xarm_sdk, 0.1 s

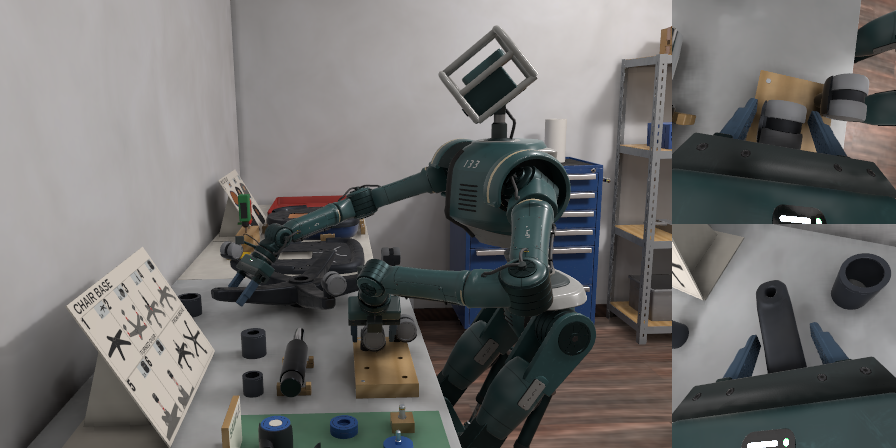R 707 -155 806, 62 31 -72, 46 -89 1, 70. L 391 181 799, -8 -57 -82, -99 15 -1, 71. Base. Camera 647 1493 1326, -13 -97 -20, -99 14 -3
right.set_servo_cartesian([707.1, -155.3, 805.8, 179.4, -43.9, 27.6])
right.set_gripper_position(542)
left.set_servo_cartesian([391.4, 180.6, 799.2, -179.6, -34.9, -99.1])
left.set_gripper_position(552)
base.move(0.0, 0.0, 0.0)

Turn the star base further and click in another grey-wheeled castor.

right.set_servo_cartesian([706.9, -155.4, 806.6, 179.3, -43.9, 27.7])
left.set_servo_cartesian([391.4, 180.7, 792.1, -179.6, -34.8, -99.0])
base.move(-0.1, 0.1, 0.0)
